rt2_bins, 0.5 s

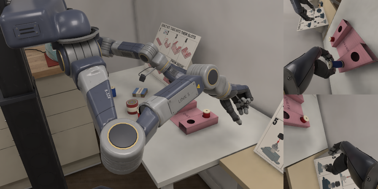R 523 -359 912, 33 -33 -88, 80 59 8, 39, tips 15 20 124, 23 74 126, 6 74 125, -10 41 65, -21 39 60. L 527 -9 848, 53 14 -84, -24 97 1, 23, tips 15 -28 124, 23 -66 125, 6 -66 125, -10 -43 56, -22 -42 51. Base. Camera -2 -917 1391, 30 84 -46, 92 -38 -10

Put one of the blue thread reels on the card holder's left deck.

0 128 128 128 128 128 128 151 128 128 128 128 128 128 128 128 128 128 128 128 128 128 128 129 129 103 128 128 128 235 128 128 128 128 128 128 128 128 128 128 128 128 128 128 128 128 128 128
